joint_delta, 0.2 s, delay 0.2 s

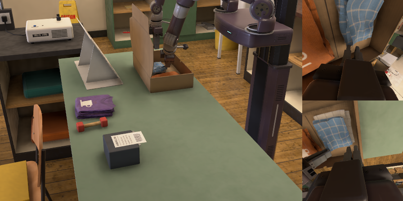R joints 11 42 18 101 -2 18 -11, 436 -264 116, 0 -1 -100, 3 -100 1, 9. L joints -30 58 26 77 83 32 -57, 404 -142 54, -8 -56 -83, -13 -82 56, 14. Torso joints 817. Base. Camera 926 1670 815, -20 -86 -47, -97 23 -1

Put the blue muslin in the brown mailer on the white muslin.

R500500500500500500500501 L527471518524497506473500 B500500500
